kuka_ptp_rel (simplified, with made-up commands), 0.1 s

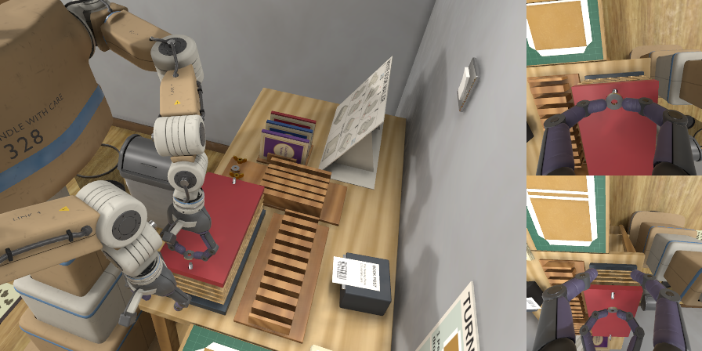R joints 102 24 -109 94 -66 13 -21, 414 -161 200, -1 17 -99, -100 -4 0, 49, tips 0 -33 146, 0 33 147. L joints 93 -15 -102 56 -73 11 163, 408 -35 174, 0 -13 -99, -100 0 0, 19, tips 0 18 130, 0 -18 131. Torso joints 587. Base. Camera 680 -473 914, -19 69 -69, 94 32 6

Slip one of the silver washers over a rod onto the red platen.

R: GRIP(49.8)
L: PTP_REL {A1 0.79, A2 0.19, A3 -1.30, A4 1.25, A5 1.33, A6 0.71, A7 -6.76}
L: GRIP(4.8)
